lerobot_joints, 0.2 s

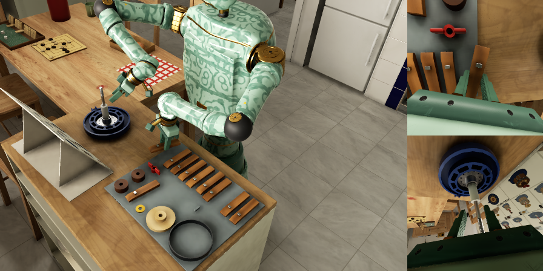R joints 114 30 -125 130 103 -121 12, 430 -229 162, 48 -51 -71, 75 66 4, 40. L joints 82 25 -97 112 -137 91 48, 392 43 58, 7 -11 -99, -24 -97 9, 27. Torso joints 379. Base. Camera 1035 870 1033, -54 -52 -66, -71 70 4
{"right_j1.pos": 113.8, "right_j2.pos": 29.8, "right_j3.pos": -124.5, "right_j4.pos": 129.8, "right_j5.pos": 102.6, "right_j6.pos": -120.8, "right_j7.pos": 12.0, "right_grip.pos": 36, "left_j1.pos": 82.4, "left_j2.pos": 25.3, "left_j3.pos": -97.4, "left_j4.pos": 111.6, "left_j5.pos": -136.6, "left_j6.pos": 90.9, "left_j7.pos": 48.1, "left_grip.pos": 24, "t1.pos": 378.7, "forward.pos": 0.0, "left.pos": 0.0, "turn_left.pos": 0.0}

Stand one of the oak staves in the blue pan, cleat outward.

{"right_j1.pos": 117.7, "right_j2.pos": 31.5, "right_j3.pos": -117.8, "right_j4.pos": 133.2, "right_j5.pos": 106.7, "right_j6.pos": -117.7, "right_j7.pos": 6.6, "right_grip.pos": 36, "left_j1.pos": 82.5, "left_j2.pos": 26.5, "left_j3.pos": -96.4, "left_j4.pos": 111.9, "left_j5.pos": -135.1, "left_j6.pos": 85.8, "left_j7.pos": 40.5, "left_grip.pos": 0, "t1.pos": 378.7, "forward.pos": 0.0, "left.pos": -0.2, "turn_left.pos": 0.0}
